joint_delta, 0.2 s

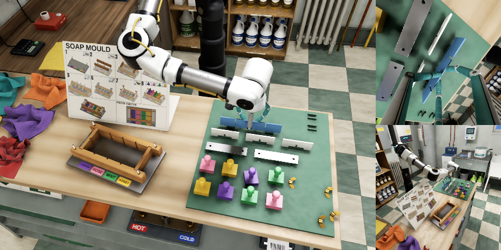R joints 44 56 -54 88 -101 87 80, 472 -275 53, -13 19 -97, -55 80 23, 23, tips 0 3 195, 22 13 200, -21 13 200. Torso joints 496. Base. Camera 899 -878 914, -51 39 -76, 66 75 -6

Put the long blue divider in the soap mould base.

R522511509523515531516501t500514494i497488498m502489498 B500500500
